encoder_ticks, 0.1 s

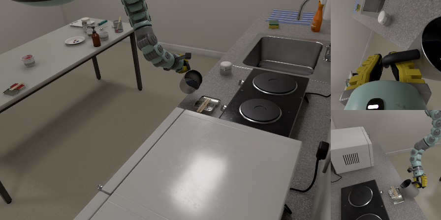R joints 84 -15 -8 21 -147 27 -95, 463 167 150, 71 47 -53, 3 -76 -65, 11. Torso joints 1002. Camera 124 -983 762, 16 80 -58, 97 -24 -8
2999,1872,1956,2290,381,2350,967,11,1002

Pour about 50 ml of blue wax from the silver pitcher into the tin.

3001,1874,1957,2291,380,2354,978,4,1002
